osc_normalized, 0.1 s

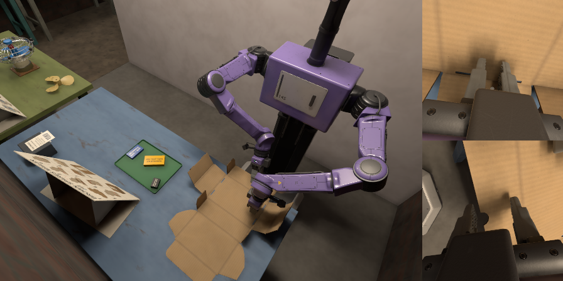R 364 8 20, 42 23 -88, 90 1 43, 51. L 501 83 26, 0 0 -100, -100 -1 0, 21. Base. Camera 983 193 1017, -51 -38 -77, -62 79 2

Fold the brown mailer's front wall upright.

[0.023, 0.000, -0.015, 0.000, 0.000, 0.000, -0.09, 0.001, 0.002, -0.020, 0.001, 0.005, 0.001, 0.54, 0.000, 0.000, 0.000]
